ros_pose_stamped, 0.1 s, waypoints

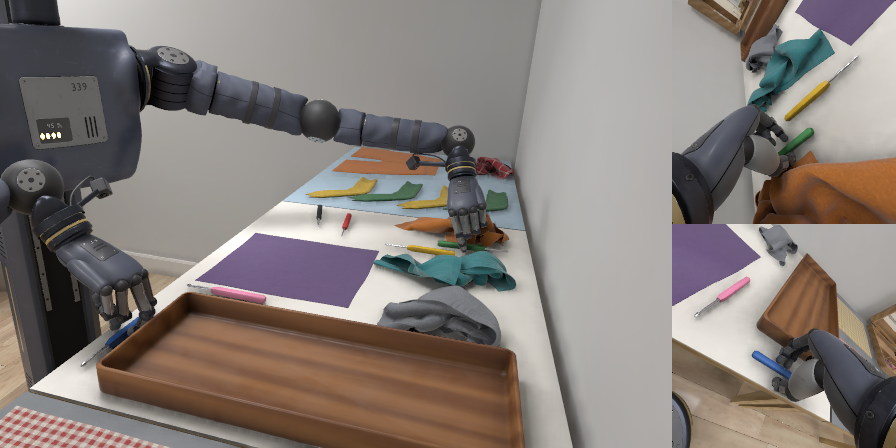R 402 -69 16, 1 1 -100, 90 43 2, 21, tips 15 28 124, 24 65 125, 6 64 125, -10 40 66, -22 39 59. L 592 575 15, 21 12 -97, -47 88 0, 10, tips 15 -29 124, 15 -65 125, 6 -43 74, -10 -40 66, -22 -39 60. Base. Camera 1024 -340 401, -61 71 -34, 75 66 4
right_pose: {position: {x: 0.4024, y: -0.0687, z: 0.0162}, orientation: {x: 0.535, y: 0.845, z: 0.008, w: 0.003}}
right_gripper: {position: 0.0210}
right_thumb: {thumb_x: 0.0150, thumb_y: 0.0284, thumb_z: 0.1243}
right_index: {index_x: 0.0237, index_y: 0.0648, index_z: 0.1251}
right_middle: {middle_x: 0.0060, middle_y: 0.0639, middle_z: 0.1247}
right_ring: {ring_x: -0.0099, ring_y: 0.0403, ring_z: 0.0659}
right_little: {little_x: -0.0217, little_y: 0.0395, little_z: 0.0594}
left_pose: {position: {x: 0.5916, y: 0.5753, z: 0.0153}, orientation: {x: -0.243, y: 0.962, z: 0.031, w: 0.119}}
left_gripper: {position: 0.0101}
left_thumb: {thumb_x: 0.0152, thumb_y: -0.0289, thumb_z: 0.1245}
left_index: {index_x: 0.0150, index_y: -0.0647, index_z: 0.1254}
left_middle: {middle_x: 0.0062, middle_y: -0.0434, middle_z: 0.0742}
left_ring: {ring_x: -0.0097, ring_y: -0.0399, ring_z: 0.0664}
left_little: {little_x: -0.0216, little_y: -0.0391, little_z: 0.0600}
base: {forward: 0.0000, left: 0.0000, turn_left: 0.000}

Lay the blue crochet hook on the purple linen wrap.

right_pose: {position: {x: 0.4037, y: -0.0687, z: 0.0129}, orientation: {x: 0.535, y: 0.845, z: 0.001, w: -0.002}}
right_gripper: {position: 0.0218}
right_thumb: {thumb_x: 0.0151, thumb_y: 0.0304, thumb_z: 0.1243}
right_index: {index_x: 0.0236, index_y: 0.0633, index_z: 0.1251}
right_middle: {middle_x: 0.0058, middle_y: 0.0651, middle_z: 0.1254}
right_ring: {ring_x: -0.0099, ring_y: 0.0403, ring_z: 0.0664}
right_little: {little_x: -0.0213, little_y: 0.0390, little_z: 0.0600}
left_pose: {position: {x: 0.5924, y: 0.5758, z: 0.0122}, orientation: {x: -0.245, y: 0.962, z: 0.032, w: 0.118}}
left_gripper: {position: 0.0093}
left_thumb: {thumb_x: 0.0152, thumb_y: -0.0310, thumb_z: 0.1245}
left_index: {index_x: 0.0154, index_y: -0.0629, index_z: 0.1255}
left_middle: {middle_x: 0.0060, middle_y: -0.0432, middle_z: 0.0742}
left_ring: {ring_x: -0.0098, ring_y: -0.0399, ring_z: 0.0663}
left_little: {little_x: -0.0213, little_y: -0.0391, little_z: 0.0603}
base: {forward: 0.0001, left: 0.0000, turn_left: -0.001}
